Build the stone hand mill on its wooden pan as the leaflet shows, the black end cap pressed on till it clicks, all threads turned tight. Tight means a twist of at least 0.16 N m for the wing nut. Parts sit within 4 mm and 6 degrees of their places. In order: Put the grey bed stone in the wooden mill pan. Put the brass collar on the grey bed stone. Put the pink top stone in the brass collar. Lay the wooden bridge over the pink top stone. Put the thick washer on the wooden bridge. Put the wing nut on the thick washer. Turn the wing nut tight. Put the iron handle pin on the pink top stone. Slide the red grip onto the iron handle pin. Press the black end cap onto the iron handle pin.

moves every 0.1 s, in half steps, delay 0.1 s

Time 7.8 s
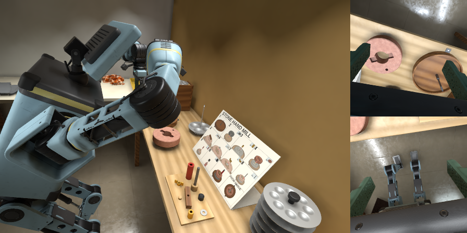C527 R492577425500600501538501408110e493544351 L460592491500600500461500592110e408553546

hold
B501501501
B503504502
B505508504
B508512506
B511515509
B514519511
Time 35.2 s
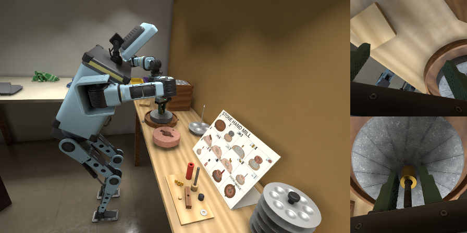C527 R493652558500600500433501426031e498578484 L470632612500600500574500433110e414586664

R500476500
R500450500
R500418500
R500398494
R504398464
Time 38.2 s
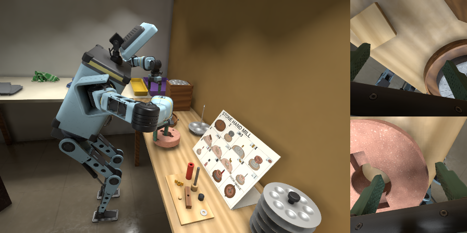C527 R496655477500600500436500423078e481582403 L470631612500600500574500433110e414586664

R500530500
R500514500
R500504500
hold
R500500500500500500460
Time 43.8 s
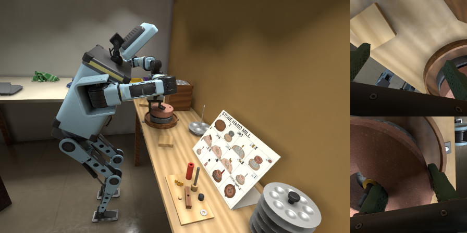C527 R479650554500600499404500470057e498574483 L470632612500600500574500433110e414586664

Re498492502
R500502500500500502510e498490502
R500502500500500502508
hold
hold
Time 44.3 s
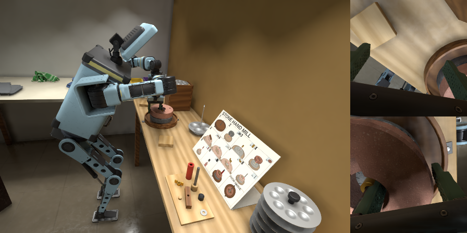C527 R479652555499600500404499470065e498575483 L470632612500600500574500433110e415587664

hold
hold
hold
hold
R500478500
R500450500
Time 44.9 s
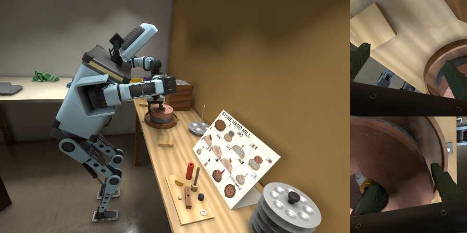C527 R479652555500600500404499470065e498575483 L470632612500600500574500433110e415587664

R502418500
R505402490500502500500
R515418453502506502500
R525450411506510502500e512472393
R535470386508510502500e510482366
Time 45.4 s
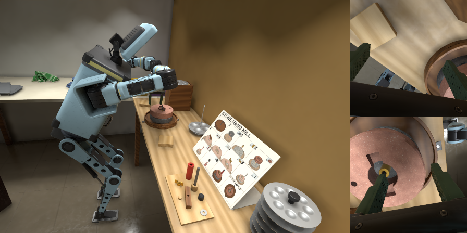C527 R481631548499600501404499473065e497565476 L470632612500600500574500433110e415587664

R535476380506508502473e500490362
R535482380504506502500e490500363
R535482382502506502500e480506365
R535482382502506500500e470512368
R535484380502506500500e458514371
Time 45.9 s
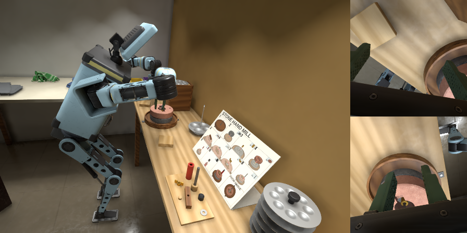C527 R490625516498600507402499480038e496563439 L470632612500600500574500433110e414586664

R537486380502504500500e447516379
R537486382502504502500e441522388
R537486382502504502500e434528394
R535490380502504500500e430532406
R537490380502504500500e427532415
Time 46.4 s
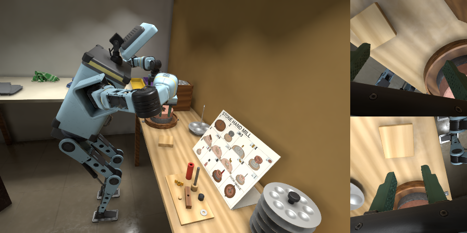C527 R500621484497599510401499484038e481569407 L470631612500600500574500433110e414586664

R537492382502504500500e428530430
R539492382502504500500
R539492382500504500500
R539494382500506500500
R539498382502506500500
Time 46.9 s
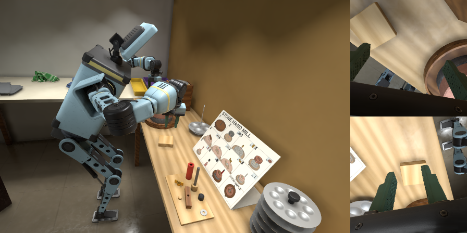C527 R509619451497599513401499488038e462578388 L470632612500600500574500433110e414586664

R539500380502504500500
R539502380502504500500
R539506382502506500500
R539510382502506500500
R541516382502504500500
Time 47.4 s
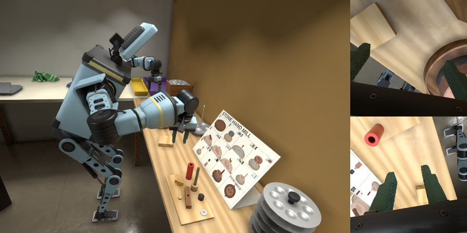C527 R519620418497599516400499493038e451584382 L470632612500600500574500433110e414586664

R541522384502506500500e502498504
R541532386504506500500e512496507
R541544392504506498500e521498511
R535566412504506500500e525506512
R530580434502506500500e527508514
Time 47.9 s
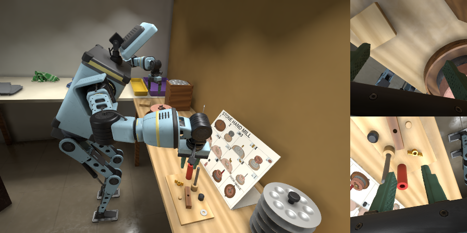C527 R528629388498598521400498498038e452584382 L470632612500600500574500433110e414586664

R520574461500504500500e521508509
R513556485
R506530498
hold
R502500500
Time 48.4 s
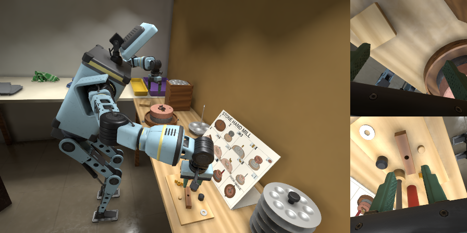C527 R531643380498598522400498500038e457586385 L470631612500600500574500433110e414586664

hold
hold
R502518506
R503538510502500498500
R503550512
R503550512
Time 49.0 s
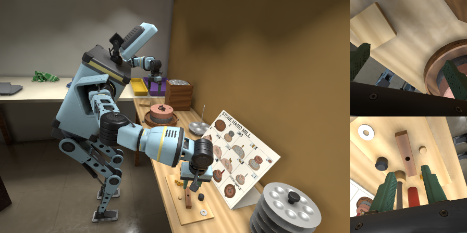C527 R532647381499598522400499500038e458587385 L470632612500600500574500433110e414586664

R501544512
R500536508
R500532506
R500528506
R500524506
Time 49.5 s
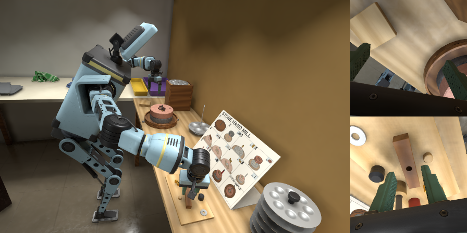C527 R532658384499598522400499500038e459590385 L470631612500600500574500433110e414586664

R500520506
hold
hold
R500500500
R500500500500500500462
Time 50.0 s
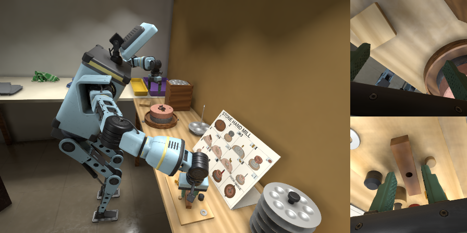C527 R532663385499598522400499500038e459591386 L470631612500600500574500433110e414586664

hold
hold
hold
hold
hold
R498476502
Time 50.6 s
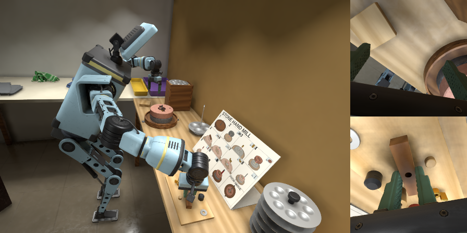C527 R532663385499598522400499500021e459591386 L470632612500600500574500433110e414586664

R498450508500498500500
R492424530500494500500
R485410555500492500500
R477416581500492500500
R472430601500492500500
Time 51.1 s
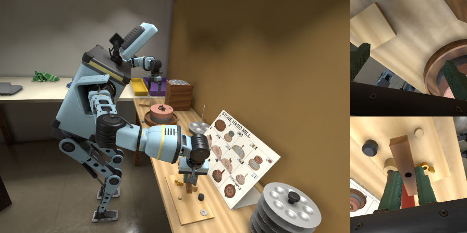C527 R530646393499598522400500496021e455588383 L470631612500600500574500433110e414586664

R469446612500494500500
R467456616502494502500e498488498
R467466620502494502500e508488502
R467472622502494500500e518488507
R465478624502494500500e525486514 Le500500502
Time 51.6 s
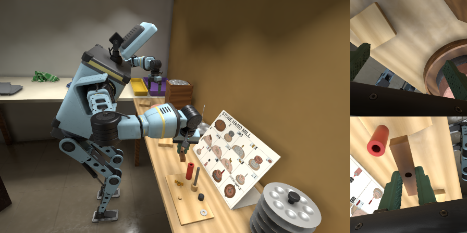C527 R522633424497598521401500490021e452585382 L470632612500600500574500433110e414586664

R467480624502494500500
R467484624
R467486624502496502500
R467490624502494502500e558476540
R467492624500494500500e563472548
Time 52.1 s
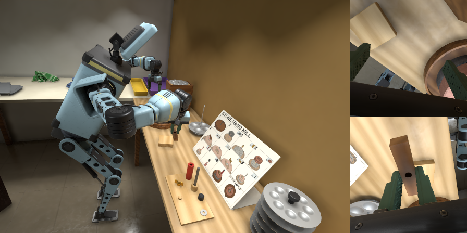C527 R514628457496598522401499485021e462581388 L470631612500600500574500433110e414586664

R465492624500496500500e567468558
R465492624502496500500e566470564
R467494622502496500500e568472576
R467498622502496500500e567472588
R469498624500496500500
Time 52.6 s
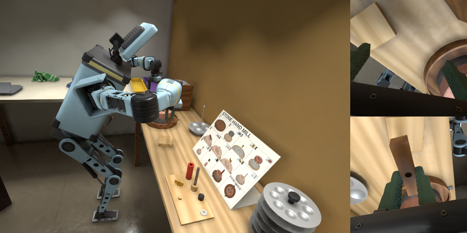C527 R505626491495598521402500481021e480573404 L470632612500600500574500433110e414586664

R469498624500494500500
R467500624502494500500
R467500624502494500500e541480613
R467500622502494500500
R469502622502494498500
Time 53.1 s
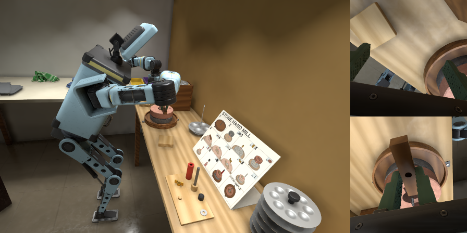C527 R496626525494598521403499476021e496567434 L470632612500600500574500433110e414586664

R469504620502494498500
R471504614500492500500
R477504587500494500500e499496590
R484502559
R494500528
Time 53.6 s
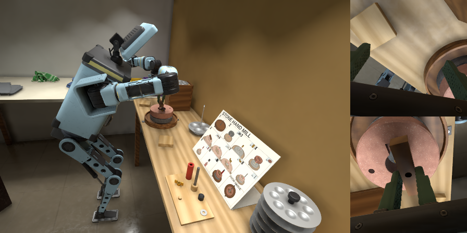C527 R489627553493598520404500471021e500566464 L470631612500600500574500433110e414586664

R500502506
hold
hold
R508504506
R515510515500498500500
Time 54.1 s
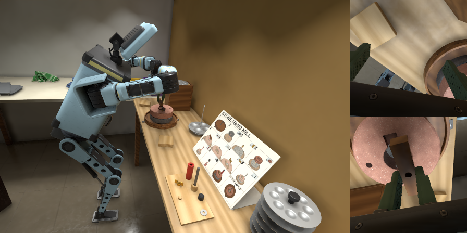C527 R489627556494598521404500471021e499566468 L470632612500600500574500433110e414586664

R519514517
R519516515
R512516509
R502516504
R498520502
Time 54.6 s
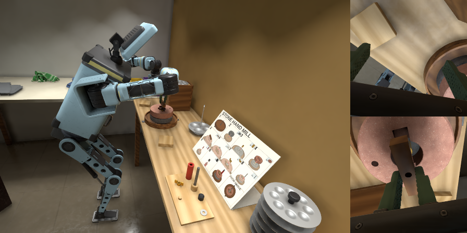C527 R493631559493598521405500470021e500569471 L470632612500600500574500433110e414586664

R498526502
R498528502
R498528502
R498520502
R498512502
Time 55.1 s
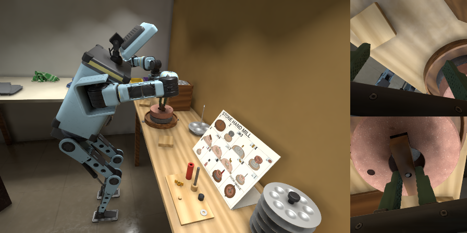C527 R492638559494598521405500470021e500572472 L470631612500600500574500433110e414586664

R502506502
R504504502
R506502502
R508500502
R506504502
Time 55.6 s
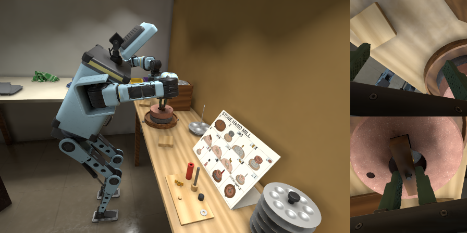C527 R493640559493598520405500470021e500574472 L470631612500600500574500433110e414586664

R502508502
R500514500
R498516500
R498512500
hold
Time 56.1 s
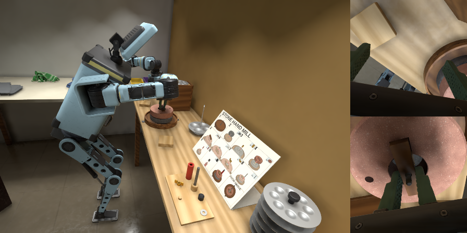C527 R493642559494598521405500470021e501575472 L470632612500600500574500433110e414586664

hold
R500500500500500500510
R500500500500500500507
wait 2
R500498500
R500478500
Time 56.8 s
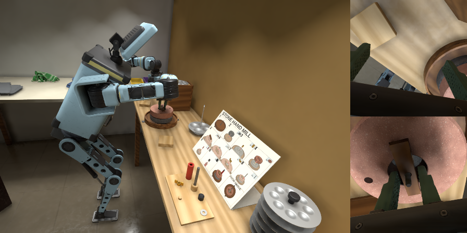C527 R493643559494598521405500470028e501575472 L470632612500600500574500433110e414586664

R502456494
R512444463496504500500
R522446429494508500500e498460438
R532460402494508498500e497466414
R535474386494506498513e494480395
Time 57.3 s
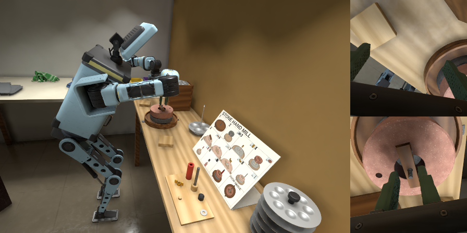C527 R495632552494598519404500473028e500569465 L470632612500600500574500433110e414586664

R537480378494506500500e489490387
R537484378494506500500e483498389
R537484380496504500500e474498392
R537486378496504500500e466500394
R537488376496504500500
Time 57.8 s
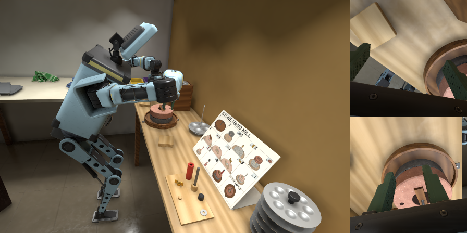C527 R504626520497599515402500478041e496566435 L470631612500600500574500433110e414586664

R537488380496504498500
R537488380496502498500
R537490378494504500500e449510419
R539492380
R539492380496504500500
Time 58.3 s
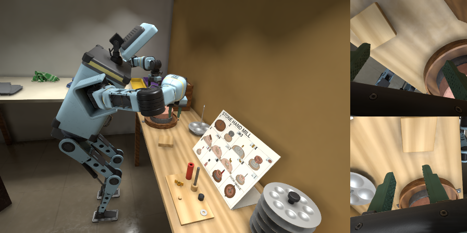C527 R514623486498599512402500481041e483569409 L470631612500600500574500433110e414586664

R537494380496504500500
R539494378496504500500
R539496378496502500500e456514459
R537498378496502498500e456510463
R537500380494504498500
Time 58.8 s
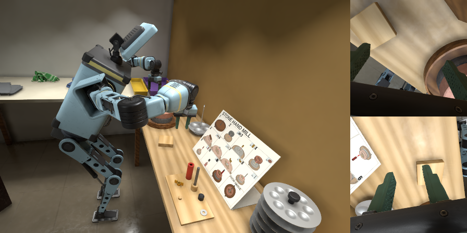C527 R524621453498599510401500484041e470575394 L470631612500600500574500433110e414586664

R539502378494504500500
R539506378496504500500
R539508378496504500500
R539512378496504498500
R539516380496504498500e500500500
